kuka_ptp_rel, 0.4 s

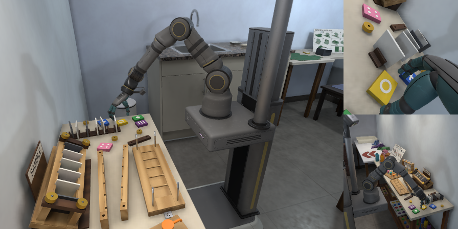R joints 37 34 2 106 63 32 -108, 481 -185 40, 0 -1 -100, 94 33 0, 66, tips 13 0 104, 20 78 106, 5 78 105. Torso joints 507. Base. Camera 532 837 540, -27 -86 -44, -96 29 1

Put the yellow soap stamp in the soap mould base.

PTP_REL {A1 -0.09, A2 0.11, A3 0.02, A4 -0.14, A5 -0.01, A6 -0.06, A7 0.10}
GRIP(65.7)
